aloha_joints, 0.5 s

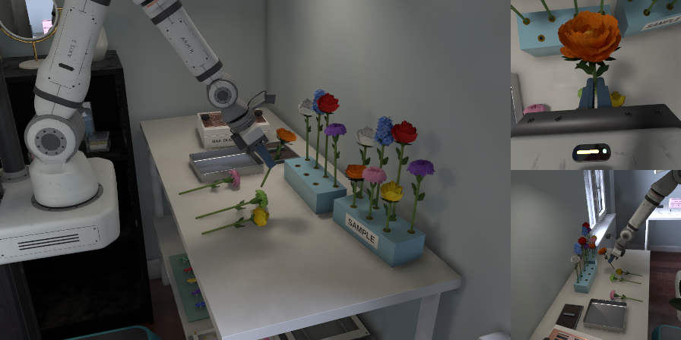R joints 7 17 131 4 2 -12, 552 -59 143, 51 -6 -86, 0 -100 7, 4. Torso joints 466. Camera 207 -1132 660, 25 87 -43, 96 -28 -1
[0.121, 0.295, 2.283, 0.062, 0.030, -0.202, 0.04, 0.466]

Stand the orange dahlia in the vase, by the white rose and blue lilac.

[-0.037, 0.386, 2.332, 0.043, -0.474, -0.037, 0.00, 0.466]
